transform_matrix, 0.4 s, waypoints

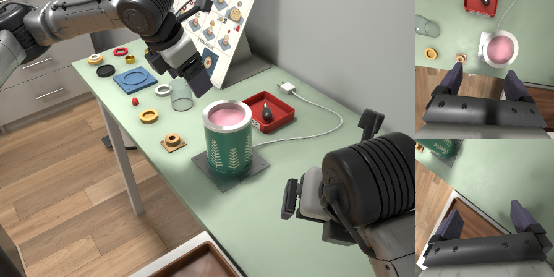R 470 -93 205, 23 42 -88, 70 -70 -16, 94. L 488 281 229, 35 0 -94, 1 -100 0, 80. Base. Camera 184 -305 635, 37 66 -65, 83 -55 -9
right matrix: 0.681 0.697 0.226 0.470 0.575 -0.699 0.425 -0.093 0.454 -0.160 -0.877 0.205; gripper: 0.094
left matrix: 0.938 0.009 0.346 0.488 0.009 -1.000 0.003 0.281 0.346 0.000 -0.938 0.229; gripper: 0.080
base: 0.000 0.000 0.000

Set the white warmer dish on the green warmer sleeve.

done
